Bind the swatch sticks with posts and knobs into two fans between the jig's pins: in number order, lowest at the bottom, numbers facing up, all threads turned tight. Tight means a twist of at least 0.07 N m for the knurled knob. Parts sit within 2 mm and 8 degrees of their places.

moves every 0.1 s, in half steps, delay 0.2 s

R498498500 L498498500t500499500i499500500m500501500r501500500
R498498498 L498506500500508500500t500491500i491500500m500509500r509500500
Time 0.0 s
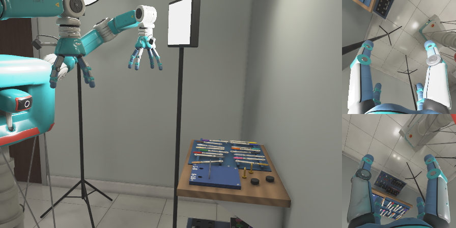C512 R431525466500600500537500593126t500427623i572500623m500572623r428500623e383483412 L476518565499600501463500407126t500573623i573500623m500427623r427500623e424477614

R497498497 L498518500500520500500t500488500i488500500m500512500r512500500
R494496493 L500538500500540500500t500489500i489500500m500511500r511500500
R493496487 L500558502500560500500t500491500i489500500m500511500r511500500
R490498484 L498572500500572500500t500494500i489500500m500511500r511500500
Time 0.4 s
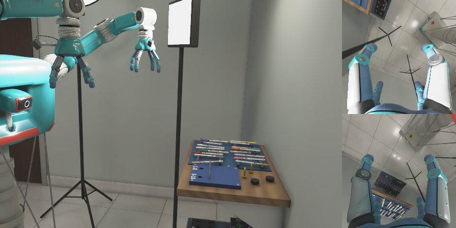C512 R430525465500600500537500593126t500427623i572500623m500572623r428500623e383483411 L476523565499600501448500414110t500562623i562500623m500438623r438500623e425479615

R490498482 L498578500500578500500t500495500i489500500m500511500r511500500e507524513
R489496480 L500578500500580500500t500495500i489500500m500511500r511500500e506522511
R489498480 L500580500500582500500t500494500i489500500m500511500r511500500e510526510
R492498481 L498578500500580500500t500493500i489500500m500511500r511500500e512526508
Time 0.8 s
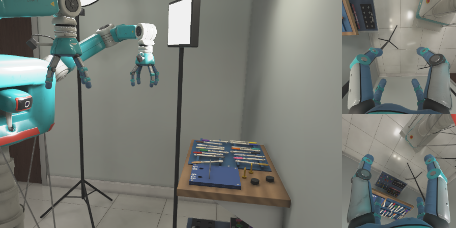C512 R429525461500600500537500593126t500427623i572500623m500572623r428500623e381483407 L476539565499600501410500456091t500555624i550500623m500450623r450500623e427485618

R493498485 L498576500500576500500t500492500i488500500m500512500r512500500e511524506
R493496487 L500562502498564500500t500491500i488500500m500512500r512500500e509516502
R494496491 L500542502498546500500t500491500i488500500m500512500r512500500e506512501
R495498495 L498522500500526500500t500489500i487500500m500513500r513500500
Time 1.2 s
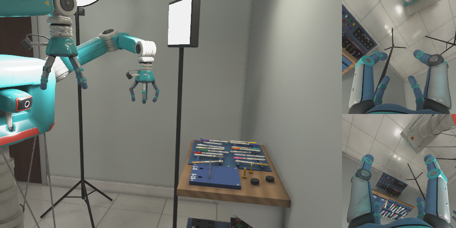C512 R427525457500600500537500593126t500427623i572500623m500572623r428500623e379483404 L476556565499600501400499509069t500546624i537500624m500463624r463500624e430489619

Lt500488500i487500500m500513500r513500500
Lt500487500i487500500m500513500r513500500
Lt500487499i488500499m500512499r512500499
Lt500487499i493500499m500507499r507500499
